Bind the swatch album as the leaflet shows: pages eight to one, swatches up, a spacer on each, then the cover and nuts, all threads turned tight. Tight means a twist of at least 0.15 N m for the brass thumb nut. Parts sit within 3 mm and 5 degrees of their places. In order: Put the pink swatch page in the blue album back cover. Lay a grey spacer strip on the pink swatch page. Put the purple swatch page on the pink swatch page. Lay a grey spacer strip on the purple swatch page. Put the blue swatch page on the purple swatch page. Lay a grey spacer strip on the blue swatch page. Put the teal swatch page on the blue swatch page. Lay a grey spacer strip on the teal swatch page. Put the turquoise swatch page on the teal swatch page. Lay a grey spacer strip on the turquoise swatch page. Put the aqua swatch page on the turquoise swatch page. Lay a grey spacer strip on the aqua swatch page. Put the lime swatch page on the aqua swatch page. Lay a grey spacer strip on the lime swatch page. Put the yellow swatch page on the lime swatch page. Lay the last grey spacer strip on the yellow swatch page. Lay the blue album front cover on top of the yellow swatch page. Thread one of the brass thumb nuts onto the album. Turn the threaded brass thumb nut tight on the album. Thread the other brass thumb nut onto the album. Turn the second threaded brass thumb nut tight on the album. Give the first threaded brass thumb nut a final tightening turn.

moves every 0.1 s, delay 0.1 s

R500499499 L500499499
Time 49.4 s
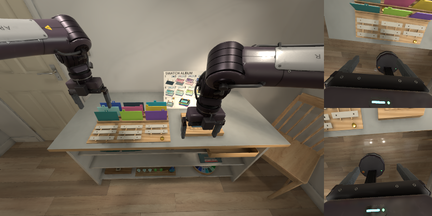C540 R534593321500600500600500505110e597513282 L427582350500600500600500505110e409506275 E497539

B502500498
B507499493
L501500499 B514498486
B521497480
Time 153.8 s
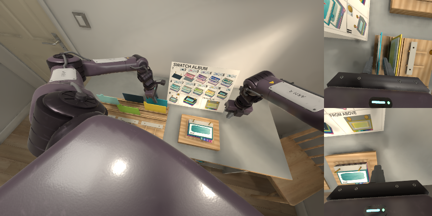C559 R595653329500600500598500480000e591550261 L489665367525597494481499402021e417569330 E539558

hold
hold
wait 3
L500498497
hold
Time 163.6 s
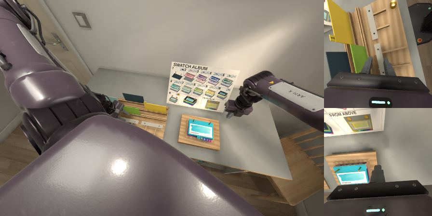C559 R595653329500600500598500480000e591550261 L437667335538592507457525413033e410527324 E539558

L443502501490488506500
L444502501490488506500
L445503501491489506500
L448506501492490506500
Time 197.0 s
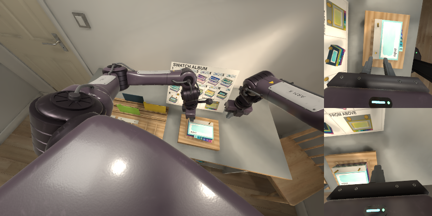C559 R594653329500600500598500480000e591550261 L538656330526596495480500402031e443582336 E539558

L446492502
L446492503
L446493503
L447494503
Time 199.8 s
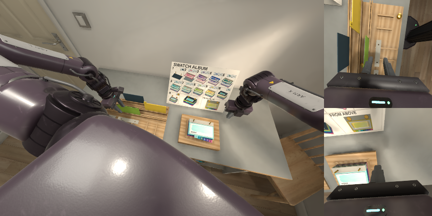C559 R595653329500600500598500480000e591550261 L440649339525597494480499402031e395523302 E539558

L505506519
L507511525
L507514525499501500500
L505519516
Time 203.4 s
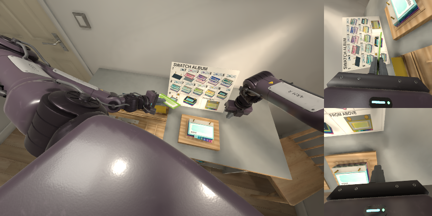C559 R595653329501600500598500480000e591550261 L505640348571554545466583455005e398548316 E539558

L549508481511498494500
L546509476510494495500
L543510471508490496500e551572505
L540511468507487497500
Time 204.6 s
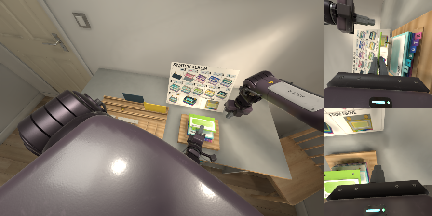C558 R594653330500600500598500480000e590550262 L555654313545524586495597476005e455624280 E539558

L500513498e502501488
hold
hold
hold
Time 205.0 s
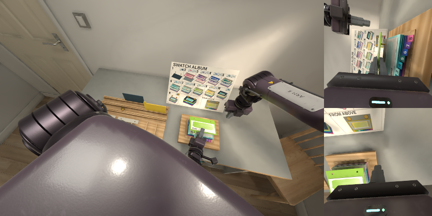C558 R594653330500600500598500480000e590550262 L556658312544524587495597476005e458624271 E539558

L501500498
L502500498e502500494
hold
L499500499
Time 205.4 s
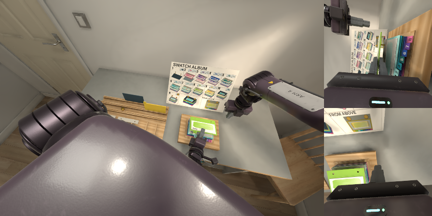C558 R594653330500600500598500480000e590550262 L557658312544524587495597476005e458624270 E539558

L498501499
L499503499e500500494
L499503500e500500491
L499504499e500500493
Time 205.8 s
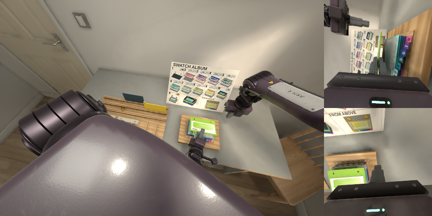C558 R594653330500600500598500480000e590550262 L557660312544523587495597477005e458624267 E539558

Le501500496
hold
hold
hold
hold
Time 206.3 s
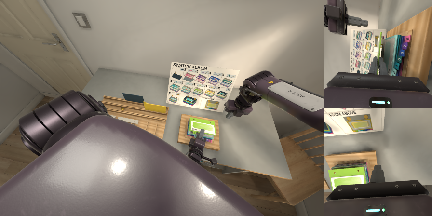C558 R594653330500600500598500480000e590550262 L557660312544524587495597476005e458624266 E539558

L499499499
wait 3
L499499499
L499500499e500500495
L499505500e501499492
L498510499500500500510e502499492
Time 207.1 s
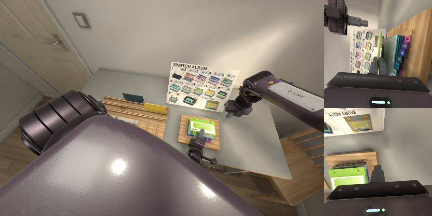C558 R594653330500600500598500480000e590550262 L557661312544523587495597477005e457624264 E539558

L499508499500500500508
hold
hold
hold
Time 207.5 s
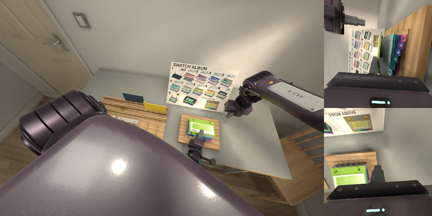C558 R594653330500600500598500480000e590550262 L557664312544523587495597477013e458624263 E539558

hold
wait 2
L497499490e499499490
L495499480500500500520e496497480
L491497477499502500500e488497480
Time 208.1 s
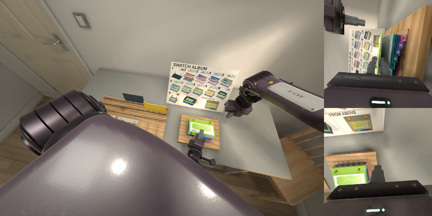C559 R594653330500600500598500480000e590550261 L556664309544524587495597476013e456623258 E539558

L488493481498505500500e477497488
L481489491497510501500e459497507
L476484500495514502500
L471483504493516502500
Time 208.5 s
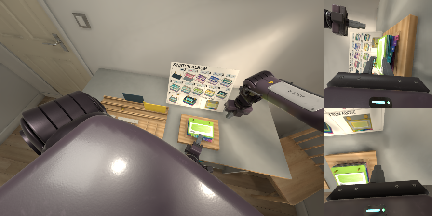C558 R594653330500600500598500480000e590550262 L549660304553527581491596473033e439621261 E539558

L467483506493517503500
L462490512491514505500
L457497519489510506500
L455503523488506507500
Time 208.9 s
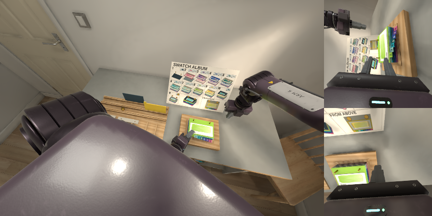C558 R595653330500600500598500480000e591550262 L535655307566541562478591464033e414609279 E539558

L454508526487503508500
L454510528487502509500
L454511528487502509500
L453510528487501508500
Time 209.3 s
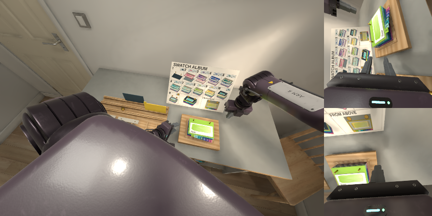C558 R595653330500600500598500480000e591550262 L515658319563560549465578449033e399586300 E539558

L452510526487500509500
L452509524486499509500
L451509521485498509500
L450508517484495508500
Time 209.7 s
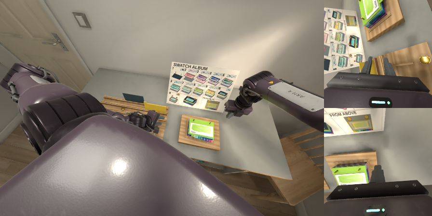C559 R595653329501600500598500480000e591550261 L496662329556574537457564436033e399562314 E539558

L451507513484493508500e513454514
L453506510484491508500e510465507
L456505507485490507500e510474505
L458505503485490507500
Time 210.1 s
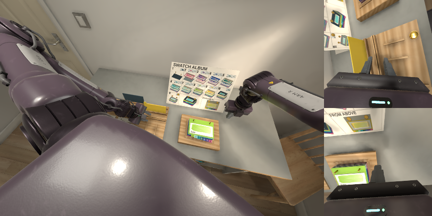C559 R595653329500600500598500480000e591550261 L475666336544587522458541419033e404540322 E539558

L460504502485490507500
L461503502486489506500
L461504502486489506500
L461508502487491506500
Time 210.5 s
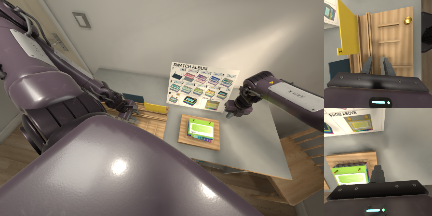C559 R595653329500600500598500480000e591550261 L457668337533594507469518406033e408531323 E539558

L464512502489492505500
L474516501493495503500
L485517501
L493511500
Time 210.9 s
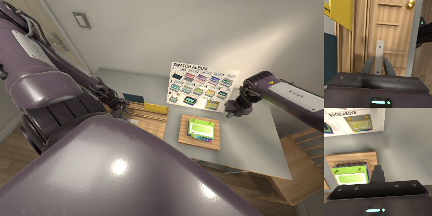C559 R595653329501600500598500480000e591550261 L442674339526596495480500402033e407534323 E539558

hold
hold
hold
hold
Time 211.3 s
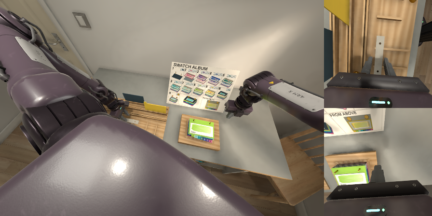C559 R595653329500600500598500480000e591550261 L440677339526596495480500402033e406537323 E539558

hold
hold
L501499499
hold
hold
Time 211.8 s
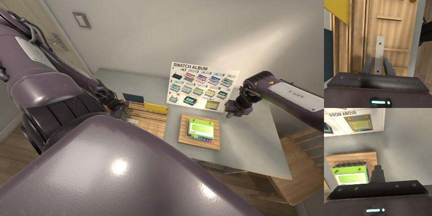C559 R595653329500600500598500480000e591550261 L440677339526597495480500402033e406537323 E539558

hold
L500505496
L500511495
L500513496
L499512497500499501500
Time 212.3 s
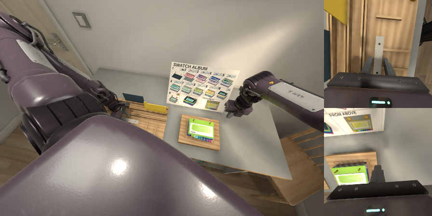C559 R595653329500600500598500480000e591550261 L441680338526596495480500402033e404542322 E539558

L500509498
L500506499500500500467
L500503498
L500501498
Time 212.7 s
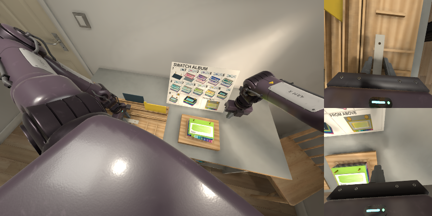C559 R595653329500600500598500480000e591550261 L440684338525597494480499402033e403546321 E539558

hold
hold
hold
hold
L500487499
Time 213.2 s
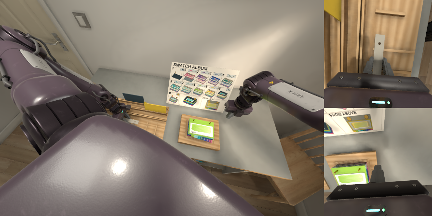C559 R595653329500600500598500480000e591550261 L440684338525597494480499402026e403546321 E539558

L504476498
L519474495
L535479491
L544485489
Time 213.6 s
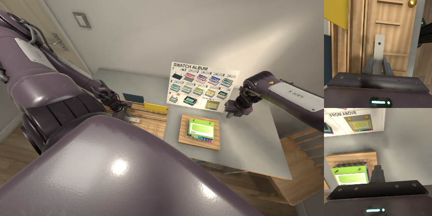C559 R595653329500600500598500480000e591550261 L446676337525597495480500402026e406538323 E539558

L548489488
L550491488
L550491488
L549490488
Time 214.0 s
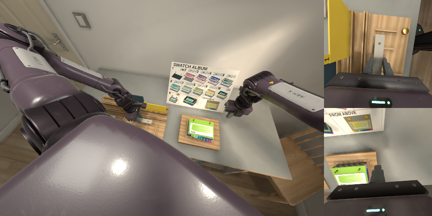C559 R595653329500600500598500480000e591550261 L467671333525597495480500402026e403544321 E539558

L549490488
L550490488
L550490487
L550491487
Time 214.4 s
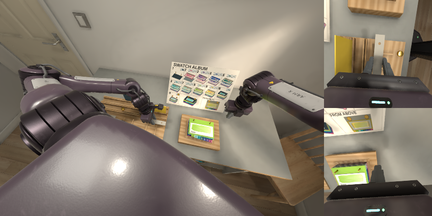C559 R595653329501600500598500480000e591550261 L492667327526597495481500402026e405577316 E539558

L551491488
L551491489
L550491489e548525517
L550492492500499500500e550509525
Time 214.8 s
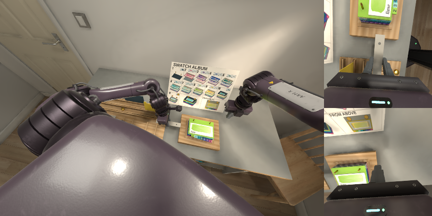C559 R595653329501600500598500480000e591550261 L514663323525597494480499402026e423594319 E539558

L551493496e551501527
L551494499e553497525
L551494503e553491522
L551494506e553486519
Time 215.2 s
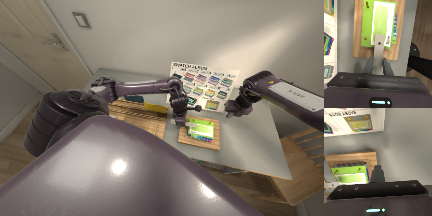C559 R594653329501600500598500480000e591550261 L534661323525597494481499402026e440594328 E539558

L550495508e551487514
L547496509e548492506
L542497508
L527504505
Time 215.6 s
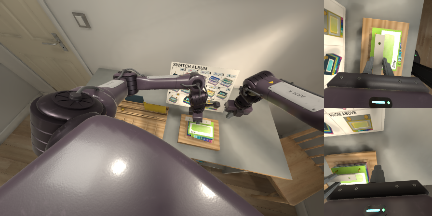C559 R594653329500600500598500480000e590550261 L555659327525597494481499402026e461589334 E539558

L513511502
L503509500
hold
hold
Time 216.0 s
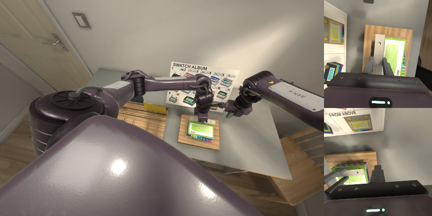C559 R594653329500600500598500480000e590550261 L560663328525597495481499402026e469590332 E539558

hold
L501501499
L501503499500501500500
L500503499
